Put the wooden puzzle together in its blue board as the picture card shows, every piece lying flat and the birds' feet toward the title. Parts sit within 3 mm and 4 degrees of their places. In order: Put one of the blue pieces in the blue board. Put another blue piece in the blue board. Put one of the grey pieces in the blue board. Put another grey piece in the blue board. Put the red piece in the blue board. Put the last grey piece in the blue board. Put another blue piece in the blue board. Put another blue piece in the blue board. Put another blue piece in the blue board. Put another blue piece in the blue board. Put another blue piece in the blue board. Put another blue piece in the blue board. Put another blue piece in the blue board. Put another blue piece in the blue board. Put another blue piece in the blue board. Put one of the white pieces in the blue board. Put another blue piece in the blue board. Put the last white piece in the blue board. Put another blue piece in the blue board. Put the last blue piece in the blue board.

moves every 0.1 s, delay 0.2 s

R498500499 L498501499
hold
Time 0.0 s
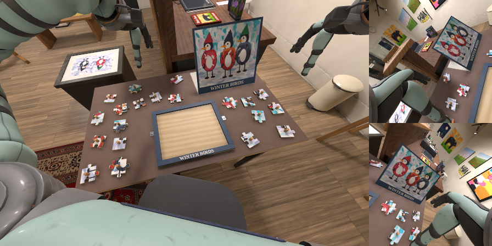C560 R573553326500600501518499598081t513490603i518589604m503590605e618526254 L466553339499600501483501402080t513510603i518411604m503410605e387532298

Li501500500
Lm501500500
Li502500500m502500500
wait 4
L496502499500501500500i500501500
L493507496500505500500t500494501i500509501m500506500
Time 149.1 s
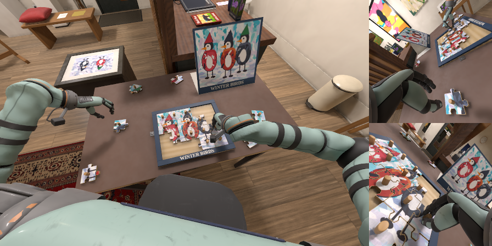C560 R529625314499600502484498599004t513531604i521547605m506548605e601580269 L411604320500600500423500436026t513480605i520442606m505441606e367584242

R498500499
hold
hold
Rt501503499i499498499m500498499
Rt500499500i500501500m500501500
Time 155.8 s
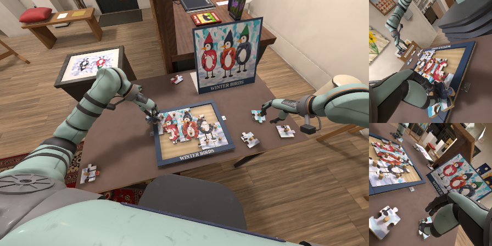C560 R575604312500600500450500587026t513520604i520559606m506559605e626543236 L464614325500600499404500526003t513470605i520456606m505453605e393595283

L561500503501525499500t500489496e566494541
L561500503501524499500e571490536
L561500502501524499500e575486530
L560500501500524500500e579481524
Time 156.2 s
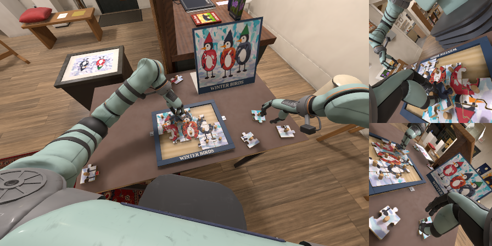C560 R575604312500600500450500587026t513520604i520559606m506559605e626543236 L487614326500600499417500556003t513470604i520456606m505453606e410594296

L557500501500523500500e580477516
L553500502501521499500
L541502500501516499500
R496501499 L525505498501511499500
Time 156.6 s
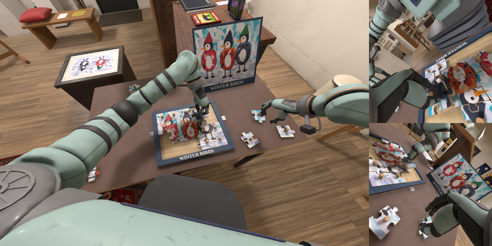C560 R575604312500600500450500587026t513520604i520559606m506559605e626543236 L513614327499600499442500581003t513470604i520456606m505453606e439587306

L512511497501506499500
L503518498
L498515498
L498507498
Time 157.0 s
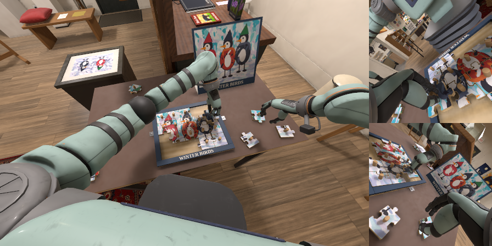C560 R574604312500600500450500587026t513520604i520559606m506559605e625543236 L524618328499600499454500589003t513470604i520456606m505453606e455581306

hold
hold
hold
L498501499498500500500
L498502499496500501500
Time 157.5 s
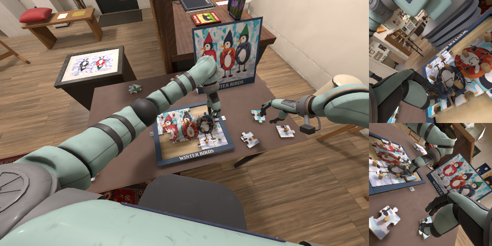C560 R574604312500600500450500587026t513520604i520559606m506559605e625543236 L524621328500600500454500589003t513470604i520456606m505453606e456582305

L498503499497499501500
L498503499
L498503498500500500500
L498504497
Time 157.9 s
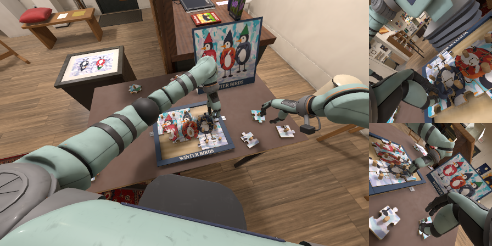C560 R574604312500600500450500587026t513520604i520559606m506559605e625543236 L524622328498600496454503589003t513470604i520456606m505453606e458581305

L498504497
L498504498
hold
hold
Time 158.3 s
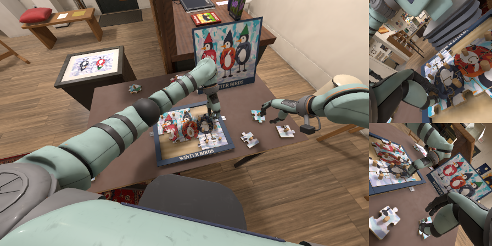C560 R574604312500600500450500587026t513520604i520559606m506559605e626543236 L524624328498600496454503589003t513470604i520456606m505453606e459582304

hold
L497500497t500495499i500502499m500503499
Lt500501500i500501500m500501500
L498500498499501500500i500499500m500499500
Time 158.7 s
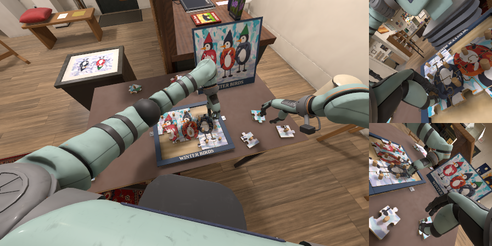C560 R574604312500600500450500587026t513520604i520559606m506559605e625543236 L524624328498600496454503589003t513470604i520456606m505453606e459582304

Lt500501500i500498500m500498500
L498499498t500501500i500497500m500497500
L497496498t500502500i500495500m500497500
L497488498501499499500t500508499i501484499m500492499
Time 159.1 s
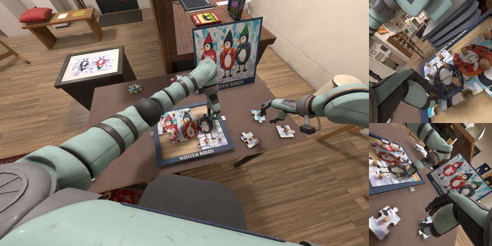C560 R574604312500600500450500587026t513520604i520559606m506559605e626543236 L524624328498600495455504589006t513473605i520456606m505451606e460581304

L497480498t500509500i500484500m500492500
L498472498t500506500i500488499m500494500
L498467499t500501500i500495499
L498472498i500499499
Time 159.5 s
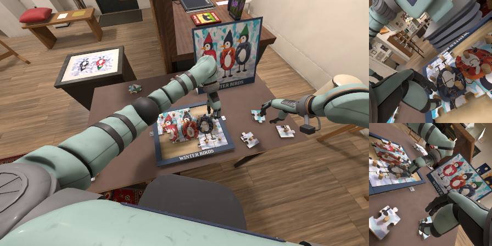C560 R574604312500600500450500587026t513520604i520559606m506559605e626543236 L524619328499600496454503589021t513479604i520446606m505444605e458581305

L498481498
L498490499
hold
hold
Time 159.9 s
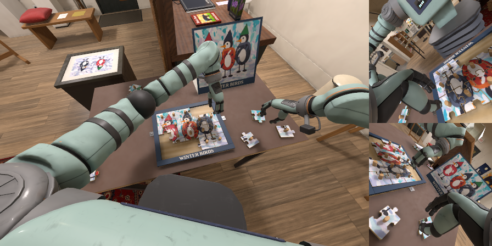C560 R574604312500600500450500587026t513520604i520559606m506559605e626543236 L524608328499600496454503589026t513480604i520441605m505441606e456576308

hold
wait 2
L498500497
hold
hold
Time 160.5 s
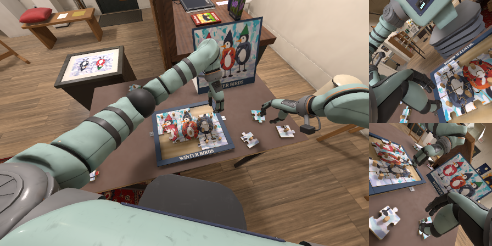C560 R574604312500600500450500587026t513520604i520559606m506559605e626543236 L524607328499600496454503589026t513480604i520441605m505441606e456575308

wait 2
Le510483504
Le506475508
Le508474507
Le510475506
